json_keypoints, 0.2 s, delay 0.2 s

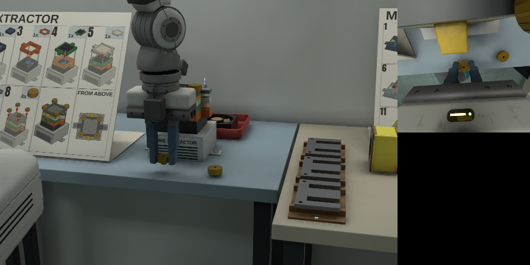R 303 -284 831, 0 0 -100, -20 -98 0, 24. Base. Camera -553 -398 1141, 95 6 -30, 6 -100 -1
{"arm": {"points": [302.5, -283.4, 951.1, 307.0, -262.3, 831.1, 298.1, -305.0, 831.1]}, "base": [0.0, 0.0, 0.000]}

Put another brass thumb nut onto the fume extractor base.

{"arm": {"points": [302.5, -283.4, 966.0, 304.6, -273.7, 846.0, 300.5, -293.5, 846.0]}, "base": [0.2, 0.0, 0.000]}
